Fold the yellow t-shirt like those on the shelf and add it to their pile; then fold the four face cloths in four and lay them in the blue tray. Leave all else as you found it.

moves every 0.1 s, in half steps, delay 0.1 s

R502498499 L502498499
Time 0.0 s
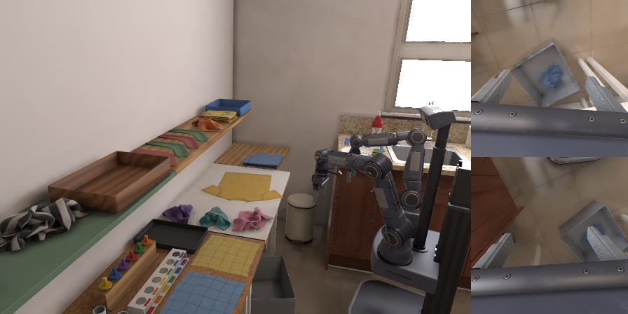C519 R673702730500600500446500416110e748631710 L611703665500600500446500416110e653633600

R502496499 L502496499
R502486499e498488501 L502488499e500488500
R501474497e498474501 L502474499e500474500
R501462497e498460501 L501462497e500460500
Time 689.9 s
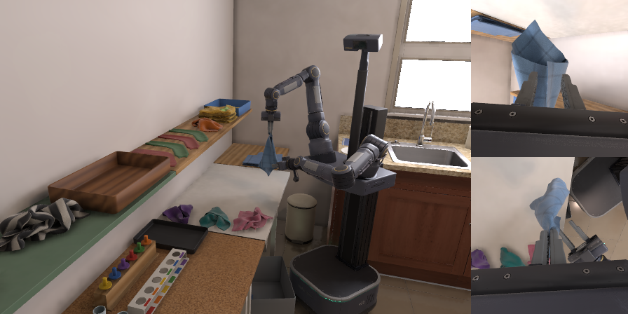C519 R551638745500600500599500489002e613556787 L560681729450534580415500447034e621651612

L501500502
L494504511
L490508522
L486510528
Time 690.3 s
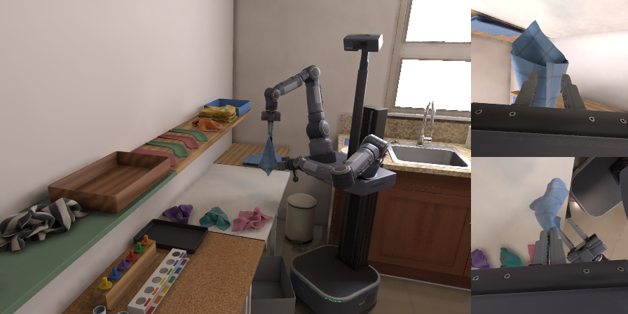C519 R551638745500600500599500489002e613556787 L558682732450534580415500447034e620652614

L484510529e474500526
L485512526e474496526
L486510523e480502524
L492506517e487506516
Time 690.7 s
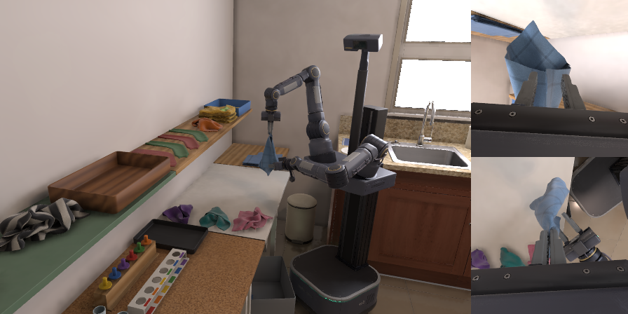C519 R551638745500600500599500489002e613556787 L554685737450534580415500447034e615653619

Le496504506
hold
L504498500500500500466
hold
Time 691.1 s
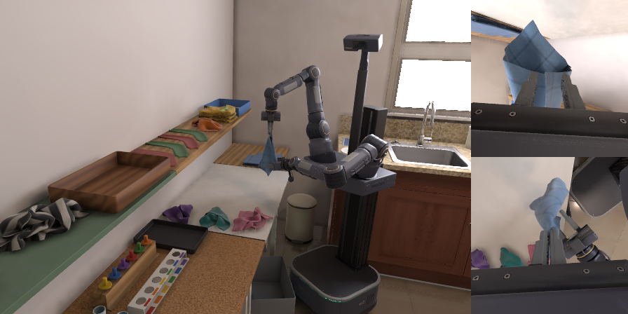C519 R551638745500600500599500489002e613556787 L554685738450534580415500447034e614653620

hold
hold
hold
hold
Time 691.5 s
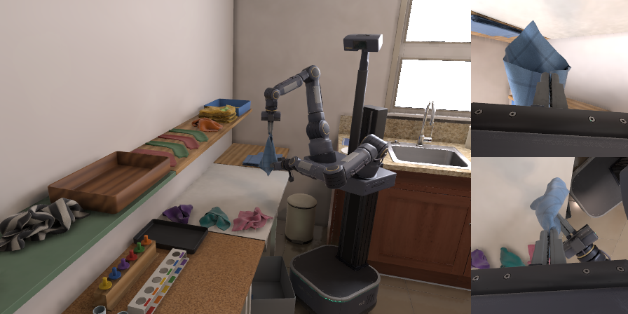C519 R551638745500600500599500489002e613556787 L554685738450534580415500447002e614654620

hold
hold
hold
hold
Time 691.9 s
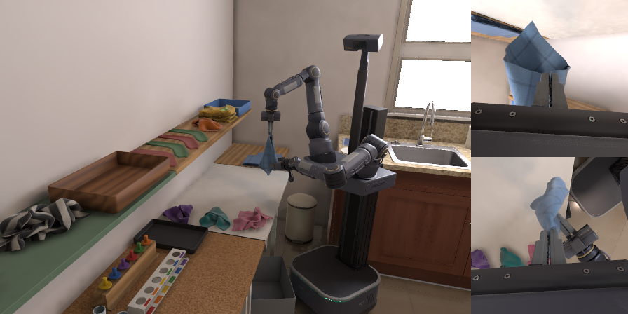C519 R551638745500600500599500489002e613556787 L554685738450534580415500447002e614653620

L503498497
hold
L501498497
L502498499
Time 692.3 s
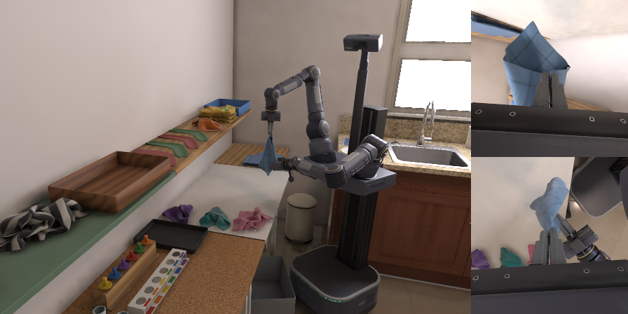C519 R551638745500600500599500489002e613556787 L554685737450534580415500447002e614653620

hold
hold
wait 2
R496504486500484500500 L507496475493494494500
R490508472500468500500 L512496451486488488500e515466474
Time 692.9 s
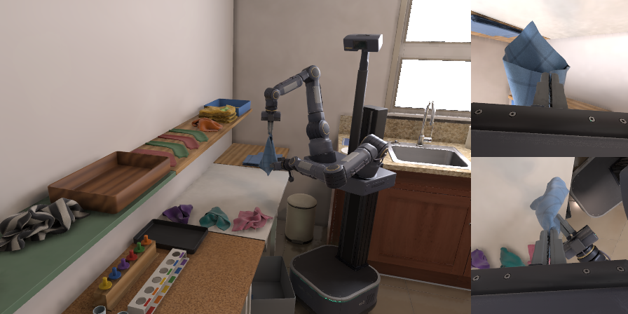C519 R551638745500600500599500490002e612555786 L554685737450535579415500447002e615652619

R488512462500460500500 L512494436481484486500e519454468
R488512462501458502500 L512496436481484486500e518448471
R486512462499458503500 L513494438484482487500e516438476
R487512464498460501500 L513494438484482487500e519440474
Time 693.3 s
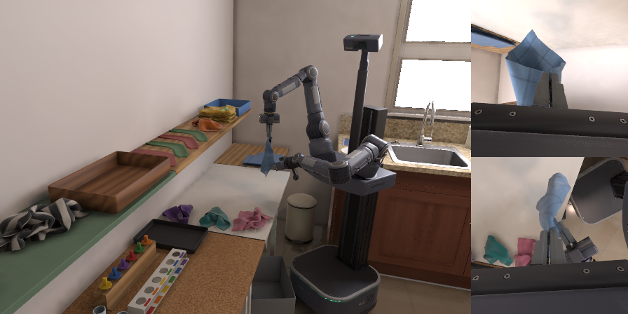C519 R547641737500600500598500522002e606555781 L556684723445550567423501436002e619641613

R487512464500462500500 L513494440483484486500e517442480
R487512464500460500500 L513494440483484486500
R487512464500460500500 L517492447483484486500
R487512464498460501500 L520490455484484483500
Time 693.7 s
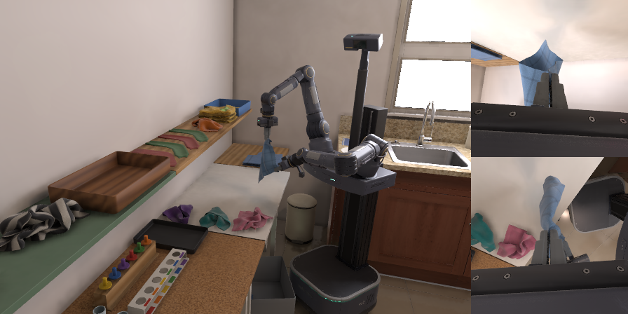C519 R544644730501600500589499545002e600555775 L558683712444561555430500429002e622629609

R487512464499460503500 L519488459486482482500e508440503
R487512464501460502500 L521488458486482482500e512448502
R489512463500460500500 L521488458486484482500
R487512464500460500500 L521486458486484482500
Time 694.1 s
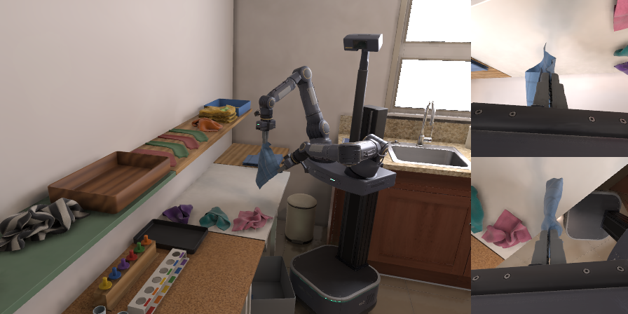C519 R541647723500600500573500568002e595556769 L562681703446573542439501421002e625617609

R487512464498460501500e477506466 L522486460488484483500
R487512464498460501500 L522488460488482483500
R488510462500460500500 L518486466488482481500
R487512464501460502500 L515482474490484481500
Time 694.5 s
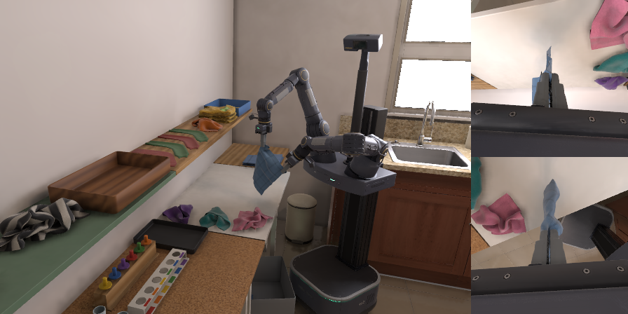C519 R538650714500600500548500588002e590558763 L567678694453584527451500413002e628607611

R487512464501460502500 L515480478491484480500
R488512466498460501500 L515480478491482480500e499476513
R488512466500462500500 L516478480490484481500
R485512465500460500500 L516480480491484480500
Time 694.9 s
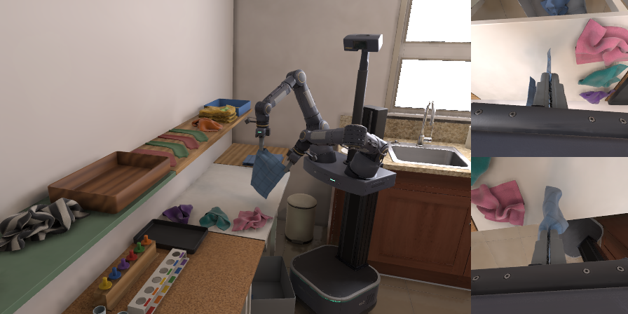C519 R535652708500600500524500597002e585560758 L569674690461591518460501408002e628601613

R487512464500460500500 L517480480491484480500
R487512464498460501500 L516478480491484480500
R489512463498460501500 L509476485493482479500
R487512464500460500500 L502476488495482478500
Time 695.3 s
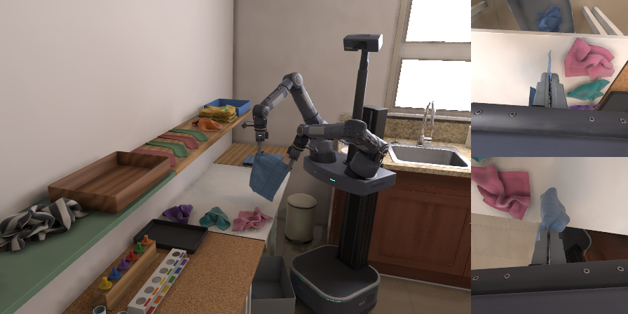C519 R532655700500600500496500600002e579564753 L572670686473596508471500404002e628596616

R487512464500460500500 L499476492495482478500
R486512462500460500500 L499476494495484478500
R486512462499460503500 L500474496495484478500
R487512464499460503500 L499474494497484477500
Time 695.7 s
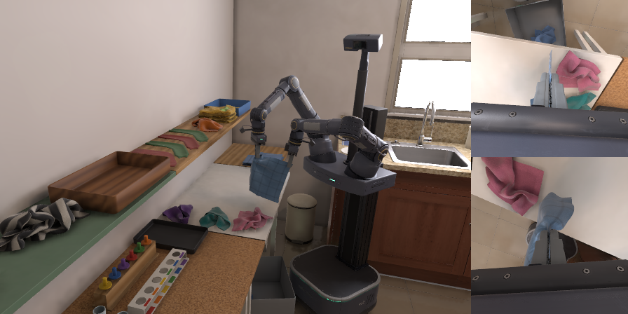C519 R529658693501600500468500595002e574568748 L571665684488599503482501402002e624595621

R487510464498460501500 L499474492495482478500
R488510466500462500500 L499476492496484480500
R493506479500476500500 L501484497497490488500
hold
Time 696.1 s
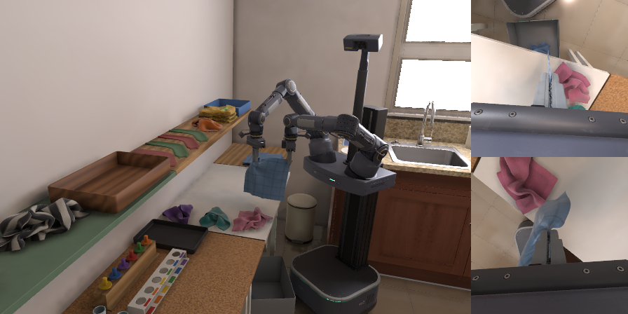C519 R526661685500600500443500582002e570572743 L571660682503600500494500400002e621594625

R503498501
hold
hold
L502500499
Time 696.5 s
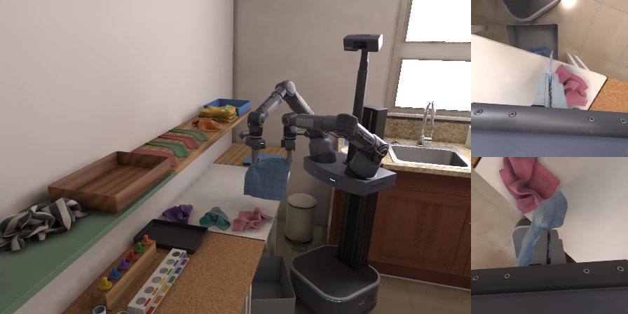C519 R526661685500600500443500582002e570572744 L571660683503600500494500400002e621594625

L502500499
L502502499
hold
hold
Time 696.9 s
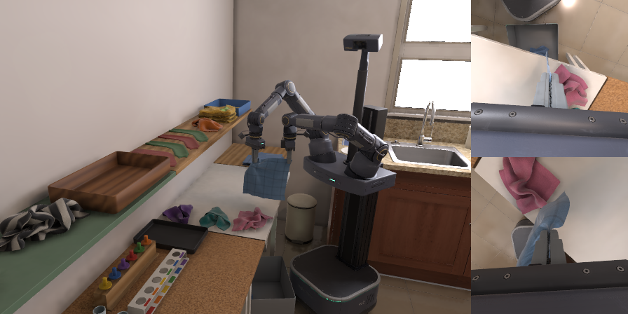C519 R526661685500600500443500582002e570572744 L571661682503600500494500400002e621594625

hold
hold
hold
hold
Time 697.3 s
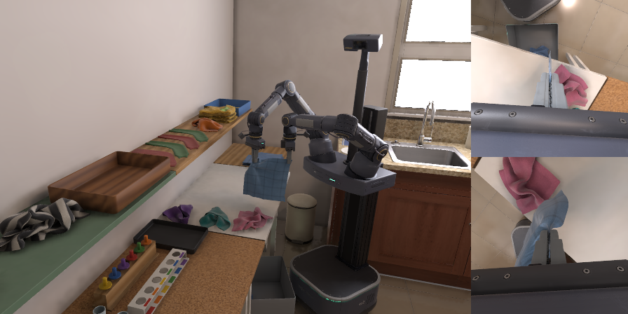C519 R526661685500600500443500582002e570572744 L571661682503600500494500400002e621594625

hold
hold
hold
hold
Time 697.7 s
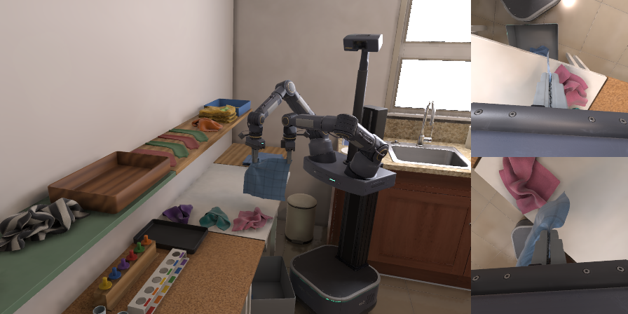C519 R526661685500600500443500582002e570572744 L571661682503600500494500400002e621594625

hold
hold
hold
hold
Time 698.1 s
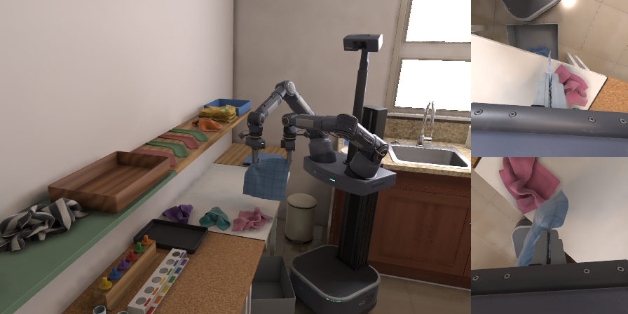C519 R526661685500600500443500582002e570572744 L571661682503600500494500400002e621594625

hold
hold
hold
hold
